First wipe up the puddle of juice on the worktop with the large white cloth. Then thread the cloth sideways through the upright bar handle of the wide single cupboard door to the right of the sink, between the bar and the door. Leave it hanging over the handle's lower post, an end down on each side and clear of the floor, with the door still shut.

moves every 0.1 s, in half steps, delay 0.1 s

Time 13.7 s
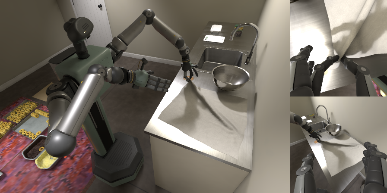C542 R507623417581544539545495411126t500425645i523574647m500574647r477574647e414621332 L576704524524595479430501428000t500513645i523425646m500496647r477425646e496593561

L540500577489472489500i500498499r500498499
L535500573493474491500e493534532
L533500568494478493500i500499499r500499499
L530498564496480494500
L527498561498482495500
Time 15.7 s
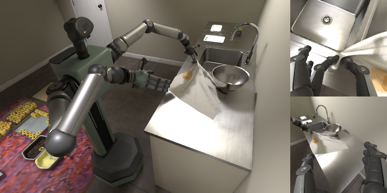C542 R507623417581544539545495411126t500425645i523574647m500574647r477574647e414621332 L601703594549587494487501401000t500513645i523423645m500495647r477423645e494614574

L494494556499486497500
L494494556499486497500
L492496557502486496500
L492494555502486496500
L491492555502486496500
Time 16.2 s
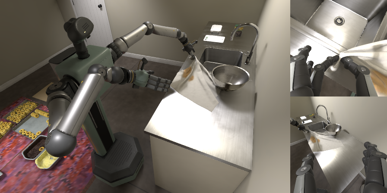C542 R507623417581544539545495411126t500425645i523574647m500574647r477574647e414621332 L601703610552586501500501400000t500513645i523423645m500495647r477423645e494618576

L489494554500486496500
L488494556500486496500
L487492557502486496500
L486490544502488496500
L479492519
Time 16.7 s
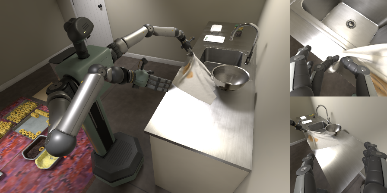C542 R507623417581544539545495411126t500425645i523574647m500574647r477574647e414621332 L599702625554584507513500401000t500513645i523423645m500495647r477423645e494623577

L476492486500502500500
L476494447501512503500
L480494423501518503500
L479494409500522504500
L478494407500524506500e488458497
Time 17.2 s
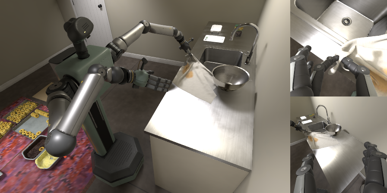C542 R507623417581544539545495411126t500425645i523574647m500574647r477574647e414621332 L593701611553585502502501400000t500513645i523423645m500495647r477423645e486614582

L478494407500524506500
L478494407500524506500t500477488m500534478
L478494407500524504500t500479489m500531480
L475494408500522504500
L475492408498522504500
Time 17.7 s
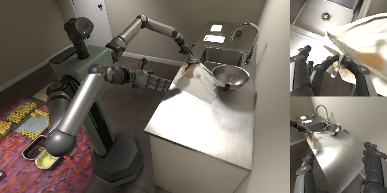C542 R507623417581544539545495411126t500425645i523574647m500574647r477574647e414621332 L588701586548588492480502402000t500513645i523423645m500495647r477423645e484604580

L473490407497522503500
L469490407494520504500
L467488406493516501500e494488500
L463486405491514501500
L458482407489512500500
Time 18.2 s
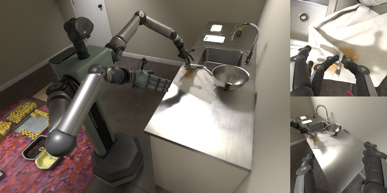C542 R507623417581544539545495411126t500425645i523574647m500574647r477574647e414621332 L580699560543588479463496407000t500513645i523423645m500495647r477423645e480598580

L454480407486510497500
L450480406484508496500
L450478406484508498500
L451478409484506498500
L449480408484506496500
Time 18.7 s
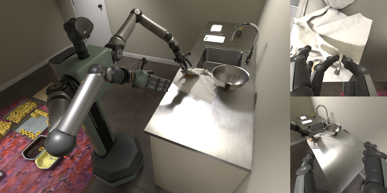C542 R507623417581544539545495411126t500425645i523574647m500574647r477574647e414621332 L568694534544583465456485411000t500513645i523423645m500495647r477423645e474595583

L449480408484506496500
L449478408484506498500
L451478409484508496500
L450478406484508496500
L450480410486506498500
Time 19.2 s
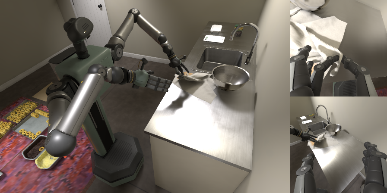C542 R507623417581544539545495411126t500425645i523574647m500574647r477574647e414621332 L554688507544575451450475417000t500513645i523423645m500496647r477423645e471596585

L461484432488504497500
L472488452490504498500
L484494476
hold
hold
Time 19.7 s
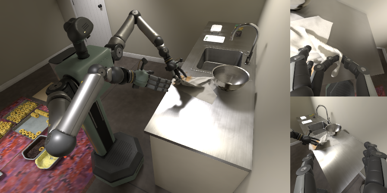C542 R507623417581544539545495411126t500425645i523574647m500574647r477574647e414621332 L549686496544571445448470420000t500513645i523423645m500496647r477423645e472598586

L497498501m500531481
hold
hold
hold
L510506517504502500500
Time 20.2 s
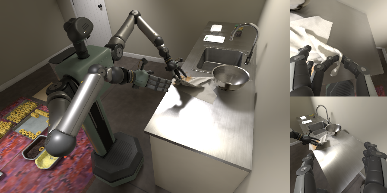C542 R507623417581544539545495411126t500425645i523574647m500574647r477574647e414621332 L549686496543571445448470420000t500513645i523423645m500496647r477423645e472598586

L524514536510502502500
L536520554516502502500
L546526567520502504500
L549528570522504505500
L549528570522504505500e537496474
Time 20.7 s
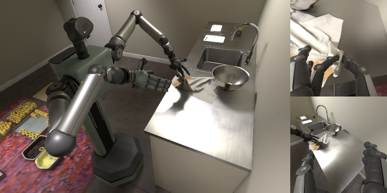C542 R507623417581544539545495411126t500425645i523574647m500574647r477574647e414621332 L560692511540580455446480418000t500513645i523423645m500496647r477423645e476598583

L551528571522504505500e538492470
L550528573522502505500e542496466
L548528572521502502500e543498464
L548526572521502502500
L545522568516500502500
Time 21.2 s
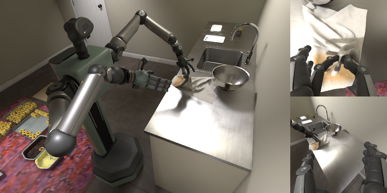C542 R507623417581544539545495411126t500425645i523574647m500574647r477574647e414621332 L574701531535589470444494417000t500513645i523423645m500495647r477423645e486597575

L542516567513496501500
L534510564509492499500
L530506564505488498500
L528502563502486496500
L527500561502486496500
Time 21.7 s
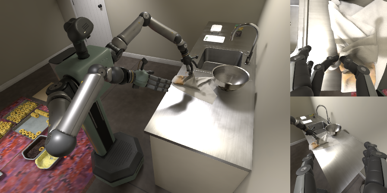C542 R507623417581544539545495411126t500425645i523574647m500574647r477574647e414621332 L585704549537591479451500413000t500513645i523423645m500495647r477423645e491600572

L525500560500486496500
L526498558500486496500
L523498559499484497500
L521496559499484497500
L519498560500486496500
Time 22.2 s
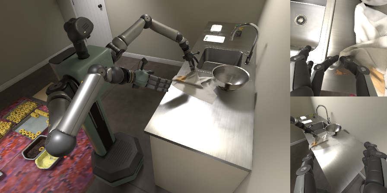C542 R507623417581544539545495411126t500425645i523574647m500574647r477574647e414621332 L593704565542589484464500407000t500513645i523423645m500495647r477423645e492605573

L517496559500486496500
L512496559500486496500
L509496558500486496500
L506498559501486498500
L504496558501486498500
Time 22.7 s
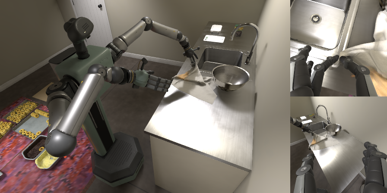C542 R507623417581544539545495411126t500425645i523574647m500574647r477574647e414621332 L597704582546588489476500403000t500513645i523423645m500495647r477423645e493609575

L502496559500486496500
L501494556500488496500
L496494557501488498500
L494494556501486498500
L496496557502486496500
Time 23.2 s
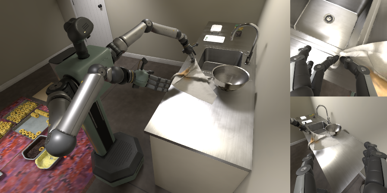C542 R507623417581544539545495411126t500425645i523574647m500574647r477574647e414621332 L598703598549587495489500401000t500512645i523423645m500495647r477423645e492614576

L494496556502488496500
L494494556500486496500
L494492556500486496500
L492492557502486496500
L490494556502486496500
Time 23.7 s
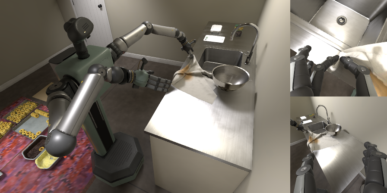C542 R507623417581544539545495411126t500425645i523574647m500574647r477574647e414621332 L598703614552585501501501400000t500512645i523423645m500495647r477423645e492618578

L490494556502486496500
L488492556502486496500
L487492557502486496500
L486492550500488496500
L484494513501496498500
